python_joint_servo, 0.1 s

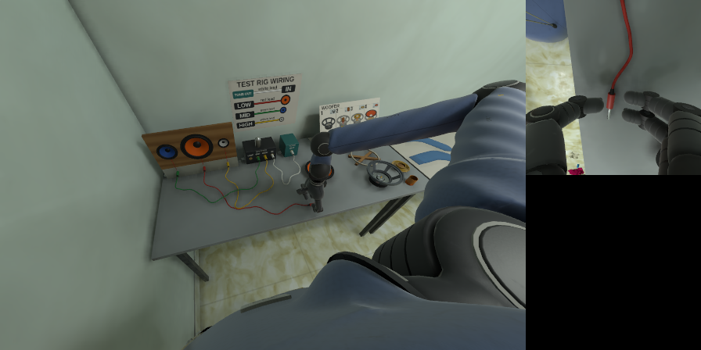R joints 93 73 -121 131 -72 -24 156, 473 -462 29, 4 -12 -99, 98 -17 6, 28, tips 0 -26 159, 15 25 160, -15 24 160. Torso joints 757. Base. Head -25 48. Camera 126 -42 771, 61 -28 -74, -42 -91 0
arm.servo_j([1.625, 1.266, -2.120, 2.284, -1.255, -0.415, 2.727])
arm.gripper.move(0.028)
arm.move_thumb(0.000, -0.026, 0.159)
arm.move_index(0.015, 0.025, 0.160)
arm.move_middle(-0.015, 0.024, 0.160)
torso.move(0.757)
base.move(0.000, 0.000, 0.000)
head.move(-0.431, 0.831)

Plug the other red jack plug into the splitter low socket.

arm.servo_j([1.605, 1.255, -2.126, 2.274, -1.243, -0.431, 2.718])
arm.move_index(0.015, 0.024, 0.160)
head.move(-0.429, 0.831)
